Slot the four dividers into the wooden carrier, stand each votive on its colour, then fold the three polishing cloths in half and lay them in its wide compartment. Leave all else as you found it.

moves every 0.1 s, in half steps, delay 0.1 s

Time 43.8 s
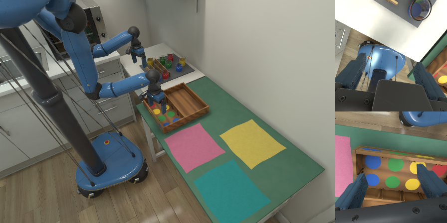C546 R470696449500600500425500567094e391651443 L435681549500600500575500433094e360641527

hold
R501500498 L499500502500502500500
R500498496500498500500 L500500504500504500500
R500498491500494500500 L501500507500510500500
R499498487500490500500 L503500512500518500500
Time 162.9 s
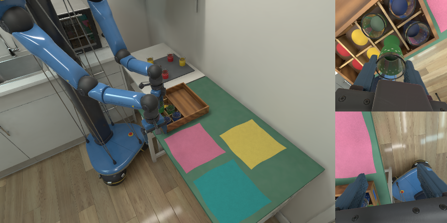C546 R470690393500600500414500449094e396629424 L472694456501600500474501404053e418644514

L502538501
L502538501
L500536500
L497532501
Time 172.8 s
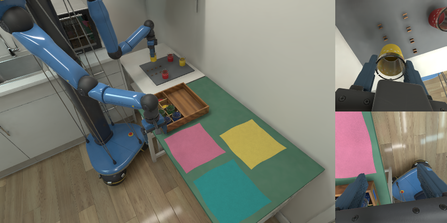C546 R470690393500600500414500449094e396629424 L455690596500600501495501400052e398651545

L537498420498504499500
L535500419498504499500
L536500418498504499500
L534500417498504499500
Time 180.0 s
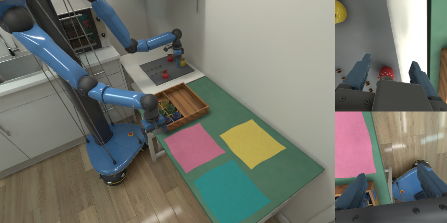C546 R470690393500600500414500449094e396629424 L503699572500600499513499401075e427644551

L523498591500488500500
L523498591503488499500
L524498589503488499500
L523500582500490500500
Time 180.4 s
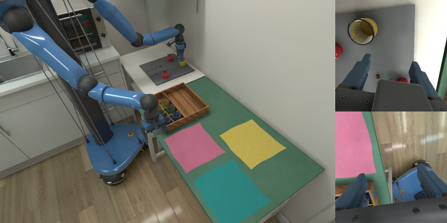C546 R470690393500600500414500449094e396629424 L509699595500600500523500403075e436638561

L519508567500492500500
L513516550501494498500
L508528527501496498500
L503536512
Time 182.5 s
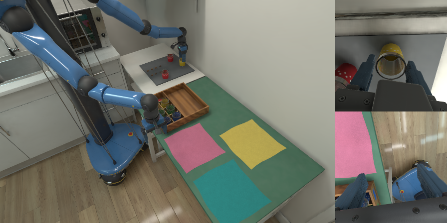C546 R470690393500600500414500449094e396629424 L513712611500600500530500405060e449625574

hold
L500498500500500500495
hold
L500498500500500500495
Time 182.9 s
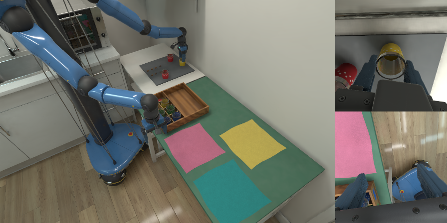C546 R470690393500600500414500449094e396629424 L513712611500600500530500405053e449625574

hold
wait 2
L500492500
L500482500
L500468500
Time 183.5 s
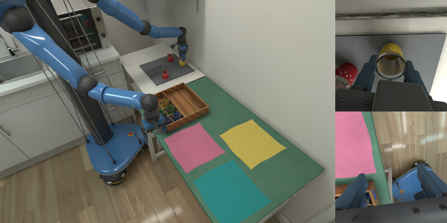C546 R470690393500600500414500449094e396629424 L513711611500600500530500405053e448625573

L497454501
L497448501
L498446499
L501446498
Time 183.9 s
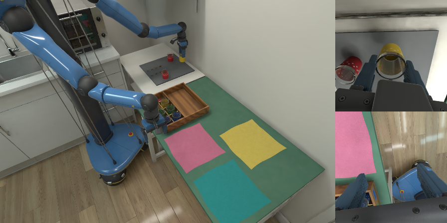C546 R470690393500600500414500449094e396629424 L513701612501600500530500405053e445629572

L500448496
L492460479500502500500
L483472460500506500500
L476486439500508500500
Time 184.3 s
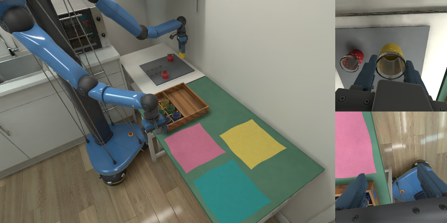C546 R470690393500600500414500449094e396629424 L512691608501600500529500404053e443631569

L471496422500508500500
L470500415499510502500
L470500415499510502500
L469500416500510500500
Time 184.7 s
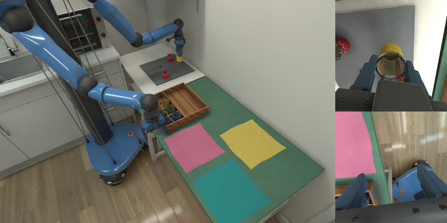C546 R470690393500600500414500449094e396629424 L507690594501600500523500403053e434640560

L467500416500510500500
L467500416499510502500
L469500416497510501500
L469500416498510499500
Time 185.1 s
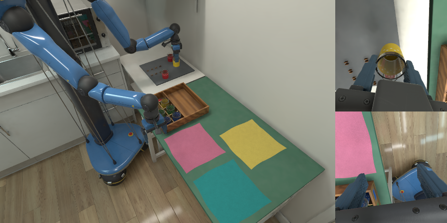C546 R470690393500600500414500448094e396629424 L500690575500600501516501401053e425645551

L469500416500510500500
L469500416499510502500
L470500415499510502500
L468500414498510499500
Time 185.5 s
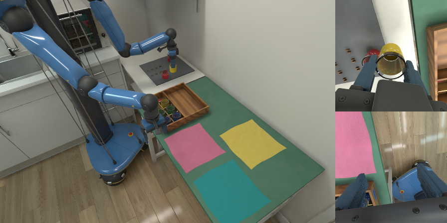C546 R470690393500600500414500449094e396629424 L493690554500600501507501400053e416649544

L469500416498510499500
L469498416499510502500
L469498416499510502500
L469500416498510499500
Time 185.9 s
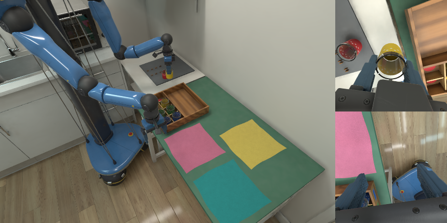C546 R470690393500600500414500449094e396629424 L487690537500600501500501400053e409650540

L469500416498510499500
L470500415500510500500
L469500416499510502500
L469500416497510501500
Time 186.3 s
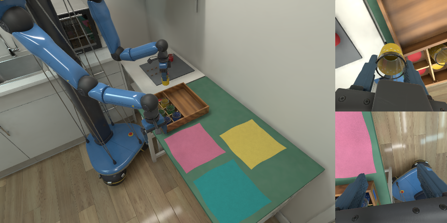C546 R470690393500600500414500449094e396629424 L480690518501600501493501400053e405651538

L470498415498510499500
L470498415500510500500
L470500415499510502500
L469500416497510501500
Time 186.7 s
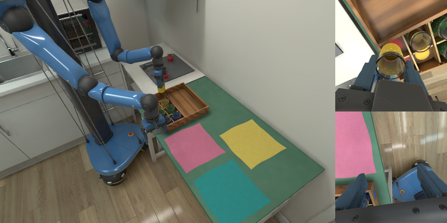C546 R470690393500600500414500449094e396629424 L473690499501600501485501401053e404651535

L471498417498510499500
L472498420500510500500
L474500425499510502500
L479508443497508501500
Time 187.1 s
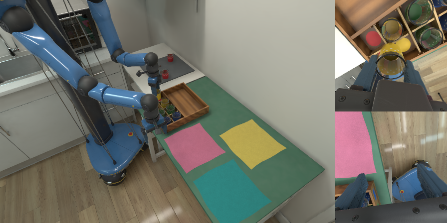C546 R470690393500600500414500449094e396629424 L466691479500600501476501403053e406650530

L486518461
L494528480500502500500
L499536493
L500540500
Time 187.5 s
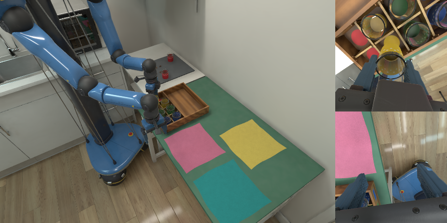C546 R470690393500600500414500449094e396629424 L464696472500600501473501404053e408649527

L499540502
L499538502
L500536500
L500530500
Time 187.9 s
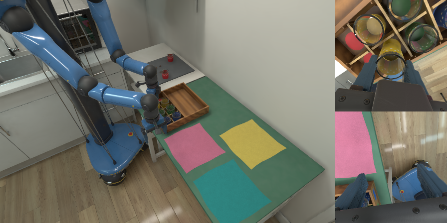C546 R470690393500600500414500449094e396629424 L464705472500600501473501404053e407650528

L500524500
L497518501
L497514501
L500512500
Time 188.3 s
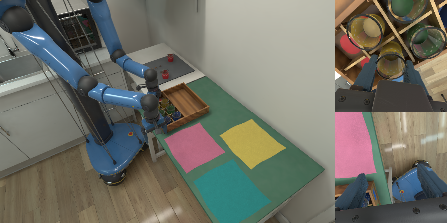C546 R470690393500600500414500449094e396629424 L463710472500600500473501404053e407650528

L500508500
L500504500
hold
hold
L500502500500500500515
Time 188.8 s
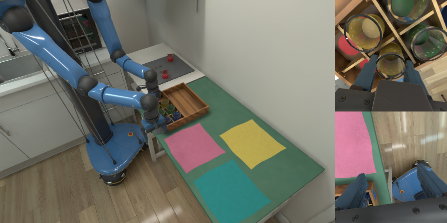C546 R470690393500600500414500448094e396629424 L464711472500600500473500404053e407650528

hold
hold
hold
hold
hold
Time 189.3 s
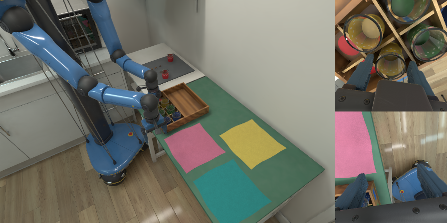C546 R470690393500600500414500449094e396629424 L464712472500600500473500404068e407650528

hold
hold
L500492500
L500480500
L499464502
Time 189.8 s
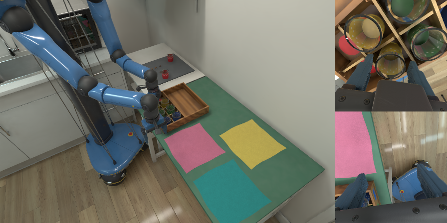C546 R470690393500600500414500449094e396629424 L464711472500600500473500404068e407650528

L500452504
L502450521
L506458542500498500500
L510476568
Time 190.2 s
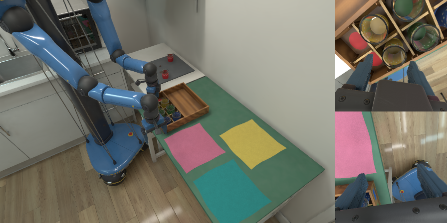C546 R470690393500600500414500449094e396629424 L464701475501600500473500404068e406650529

L515492585500498500508
L515500594500496500500
L515500596
L515500596502498501500
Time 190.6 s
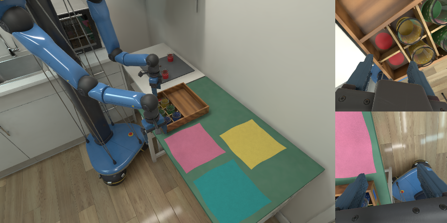C546 R470690393500600500414500448094e396629424 L467699491500600499476500403068e401651536

L515500594502496501500
L515500594
L515502596501498498500
L516502597501496498500
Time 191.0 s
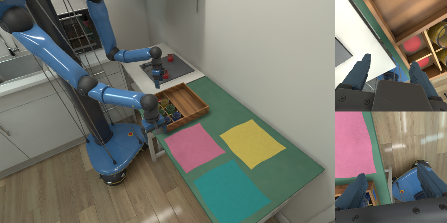C546 R470690393500600500414500449094e396629424 L470699512500600499478499403076e396651540

L516500597503496499500
L516498597
L517500595503496499500
L517500595
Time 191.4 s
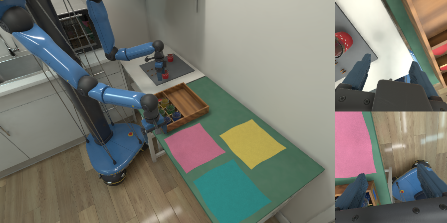C546 R470690393500600500414500449094e396629424 L473699536500600499480500402076e394652541

L516500597502498501500
L516500597502496501500
L516500597
L516500597501498498500
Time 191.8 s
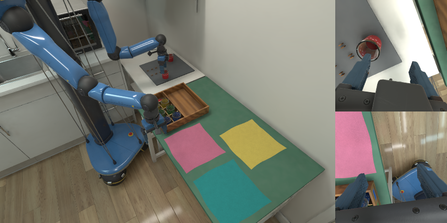C546 R470690393500600500414500449094e396629424 L476699557500600500483500401076e398651542

L516500597501496498500
L516500597
L516498597502498501500
L518498598502496501500
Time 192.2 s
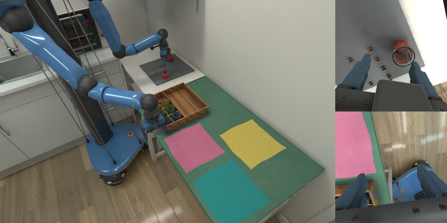C546 R470690393500600500414500449094e396629424 L479699578501600499485499401076e405651546

L516500597
L516500597503498499500
L516498597503496499500
L516498597
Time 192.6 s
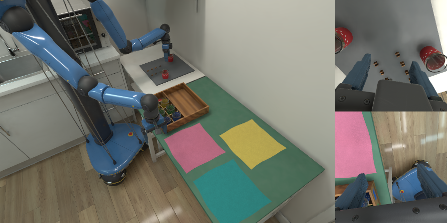C546 R470690393500600500414500449094e396629424 L483699600501600500487500401076e415648555

L515498594500498500500
L516498592500496500500
L514500587
L512508573503498499500
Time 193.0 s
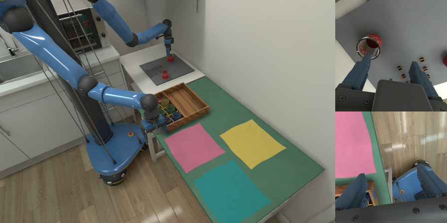C546 R470690393500600500414500449094e396629424 L486699618500600499489499401076e424642567

L509516554503498499500
L503526532
L502536514
L500542504
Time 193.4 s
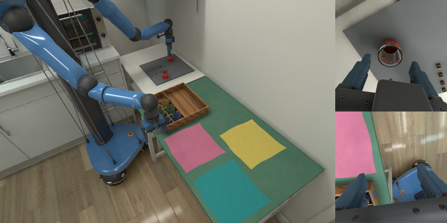C546 R470690393500600500414500448094e396629424 L488704631500600500490500400076e430637575

L501540503
L500532500
L500520500
L500510500
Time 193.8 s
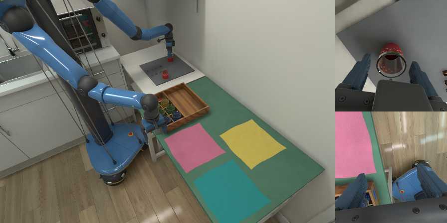C546 R470690393500600500414500449094e396629424 L488712631500600500490500400076e431635577

hold
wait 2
L498500499500500500495
hold
hold
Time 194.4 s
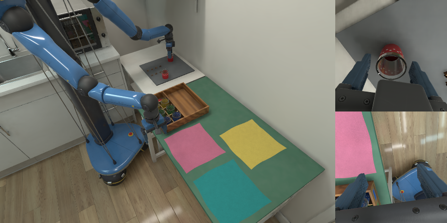C546 R470690393500600500414500449094e396629424 L488713631501600500490500400076e431635577

hold
L500498500500500500495
hold
L500500500500500500495
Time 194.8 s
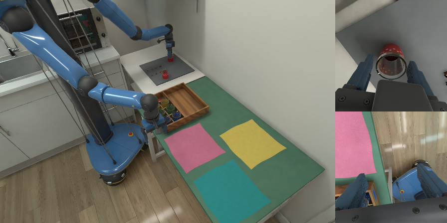C546 R470690393500600500414500449094e396629424 L488713631501600500490500400066e431635577

L500500500
L500500500500500500495
hold
L500498500500500500495
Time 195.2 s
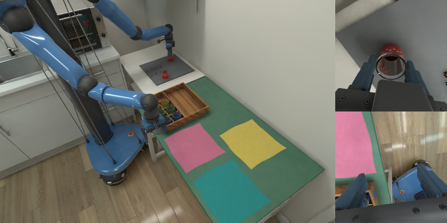C546 R470690393500600500414500449094e396629424 L488713631500600500490500400056e431635577

hold
hold
hold
L500492500500500500495
L500482500
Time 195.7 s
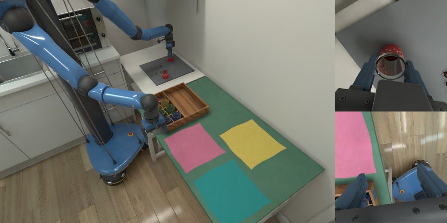C546 R470690393500600500414500449094e396629424 L488713631500600500490500400054e431635577

L498468499
L498454499
L498448499
L500446500
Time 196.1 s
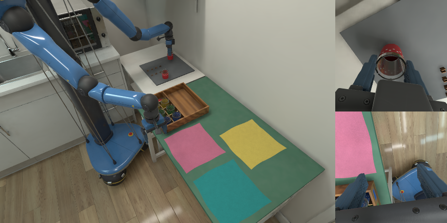C546 R470690393500600500414500449094e396629424 L488707631500600500490500400054e430636576

L500446500
L500448496
L496460479
L494472458
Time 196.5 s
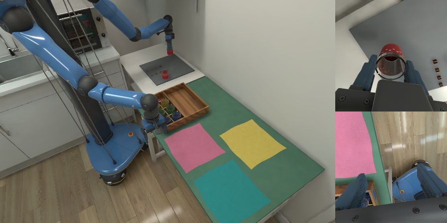C546 R470690393500600500414500449094e396629424 L488694631501600500490500400054e429637575

L491484437500502500500
L487494420500504500500
L486500413499504502500
L487500411499504502500
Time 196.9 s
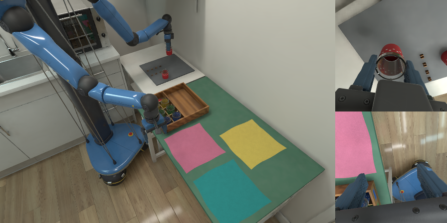C546 R470690393500600500414500449094e396629424 L486690618501600501489501401054e424642567

L489500412498504499500
L488500414
L488500414498502499500
L487500411499504502500
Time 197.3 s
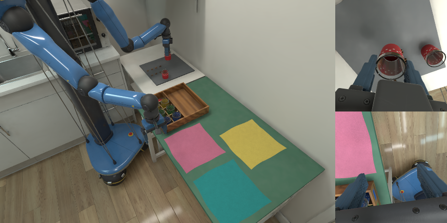C546 R470690393500600500414500449094e396629424 L483690598501600500487501401054e417647556

L487500411499504502500
L487500411498504499500
L487500411498504499500
L488500414
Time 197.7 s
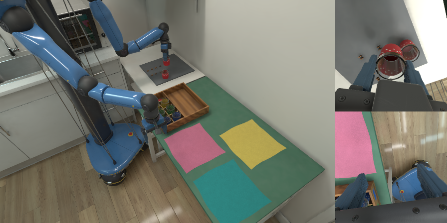C546 R470690393500600500414500449094e396629424 L481690578500600500484500401054e409650547

L488500414500502500500
L489500412500504500500
L487500411497504501500
L487500411497504501500
